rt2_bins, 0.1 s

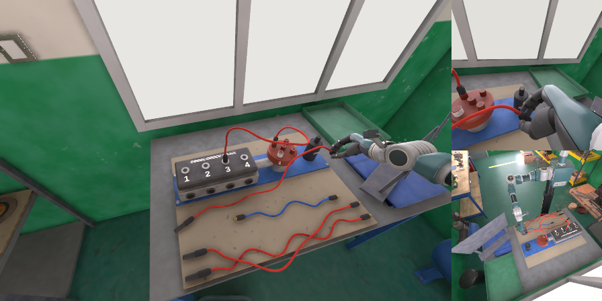R 568 -412 188, 24 43 -87, 93 -36 8, 13, tips 14 31 125, 23 59 126, 6 59 125, -10 43 56, -22 42 51. Base. Camera 131 -7 681, 67 0 -74, -1 -100 0

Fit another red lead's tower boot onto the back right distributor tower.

0 133 136 132 140 124 127 255 128 128 128 128 128 128 128 128 128 128 128 128 128 128 128 128 128 128
